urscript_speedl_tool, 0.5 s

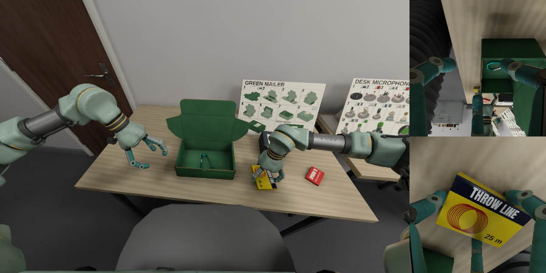R 262 561 309, 0 100 -1, 1 -1 -100, 88, tips 0 -54 147, 46 24 147, -45 24 146. L -185 404 301, 42 91 -4, -38 22 90, 70, tips 0 43 145, 37 -21 146, -37 -22 145. Base. Head 1 45. Camera 1376, 0 71 70, 100 0 0

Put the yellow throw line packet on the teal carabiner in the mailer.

speedl(in_tool([-0.050, 0.013, -0.170, 0.00, 0.00, 0.40]), a=5) # right
rq_move(123) # right
set_thumb([0.000, 0.000, 0.000]) # right
set_index([-0.002, 0.000, -0.002]) # right
set_middle([0.001, 0.002, 0.000]) # right
speedl(in_tool([0.000, 0.000, 0.000, 0.00, 0.00, 0.00]), a=5) # left
rq_move(129) # left
set_thumb([0.000, 0.000, 0.000]) # left
set_index([0.000, 0.000, 0.000]) # left
set_middle([0.000, 0.000, 0.000]) # left
set_base([0.000, 0.000, 0.000])
set_head([0.00, 0.00])
